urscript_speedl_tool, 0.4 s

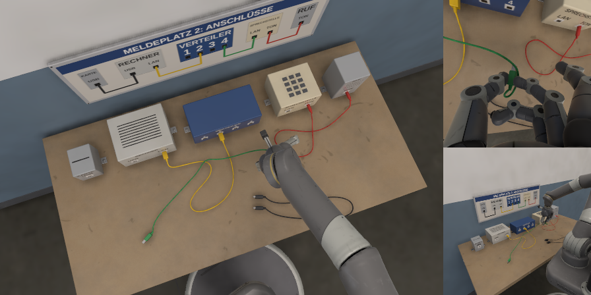R 187 1064 234, 10 95 31, 90 -22 38, 6, tips 0 -27 181, 30 78 177, 0 2 170, -30 -25 119. Base. Camera 2025, 1 97 24, 100 -1 0

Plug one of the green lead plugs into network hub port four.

speedl(in_tool([0.004, 0.001, -0.004, 0.26, -0.10, 0.13]), a=5)
rq_move(255)
set_thumb([0.000, 0.000, 0.000])
set_index([0.000, 0.000, 0.000])
set_middle([0.000, 0.000, 0.000])
set_ring([0.000, 0.000, 0.000])
set_base([0.000, 0.000, 0.000])
